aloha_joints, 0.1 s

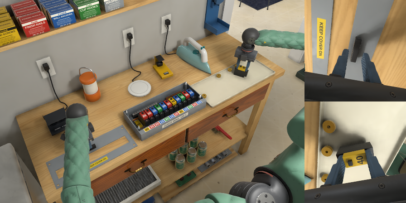R joints 109 67 -99 115 -80 94 -67, 671 -378 64, 0 0 -100, -90 -43 0, 41. L joints 126 73 -123 99 -80 90 -69, 713 587 54, 0 0 -100, 100 -4 0, 28. Torso joints 512. Base. Camera -67 719 1066, 59 -37 -72, -56 -83 -3
[2.201, 1.278, -2.139, 1.736, -1.397, 1.575, -1.198, 0.25, 1.899, 1.170, -1.735, 2.015, -1.398, 1.634, -1.178, 0.37, 0.512, 0.000, 0.000, 0.000]

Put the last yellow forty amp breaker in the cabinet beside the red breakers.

[2.200, 1.278, -2.140, 1.735, -1.397, 1.574, -1.199, 0.25, 1.912, 1.170, -1.738, 2.013, -1.390, 1.639, -1.179, 0.29, 0.513, 0.000, 0.000, 0.000]
